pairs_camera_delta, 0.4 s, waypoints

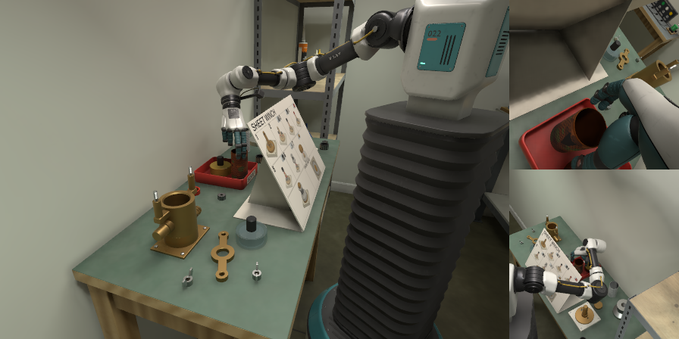R -52 -64 932, 0 91 41, 18 40 -90, 77, tips 15 1 125, 24 93 126, 7 92 125, -10 41 61, -22 39 55. Base. Camera 434, 1 -91 -41

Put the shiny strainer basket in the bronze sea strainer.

position x=-25 y=-43 z=-5 rotation rx=+0.0 ry=+8.6 rz=+4.0 grip=-1 thumb thumb_x=+0 thumb_y=+0 thumb_z=+0 index index_x=+0 index_y=+0 index_z=+0 middle middle_x=+0 middle_y=+0 middle_z=+0 ring ring_x=+0 ring_y=+0 ring_z=+3 little little_x=+1 little_y=+0 little_z=+3 | base forward=+0 left=+0 turn_left=+0.0
